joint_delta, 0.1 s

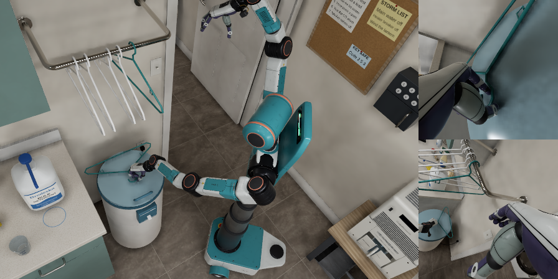R joints -6 147 57 59 124 -105 20, 362 -270 1659, 0 0 -100, 100 0 0, 93, tips 15 -10 122, 21 103 119, 4 105 123, -13 105 119, -28 101 98. L joints 54 -6 -79 31 11 -45 42, 650 -5 771, 12 38 -92, -95 32 0, 6, tips 15 -30 122, 15 -65 123, 6 -36 87, -9 -31 78, -18 -32 70. Torso joints 503. Camera 265 890 2439, 1 -61 -79, -97 -20 14

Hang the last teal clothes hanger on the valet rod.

R500501500501501500501500 L506502482503513499507499t500500500i500500500m500500500r500501499l501500500
